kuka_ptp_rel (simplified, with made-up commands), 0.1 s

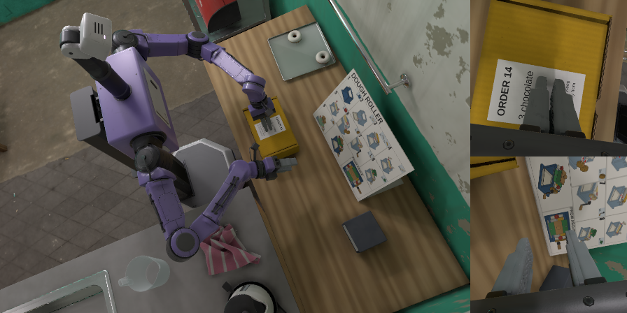R joints 99 92 50 133 -17 52 -13, 505 -351 145, 88 -6 -48, 48 1 88, 40. L joints 60 4 109 79 42 87 -48, 479 -155 108, 1 -47 -88, -100 -1 0, 8. Torso joints 800. Base. Camera 405 -706 1410, -7 35 -94, 93 -31 -18

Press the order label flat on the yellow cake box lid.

R: PTP_REL {A1 0.16, A2 0.21, A3 0.22, A4 -0.06, A5 1.22, A6 -0.16, A7 -0.91}
L: PTP_REL {A1 -0.62, A2 0.48, A3 -0.47, A4 1.47, A5 -0.57, A6 -0.25, A7 1.12}
L: GRIP(8.8)
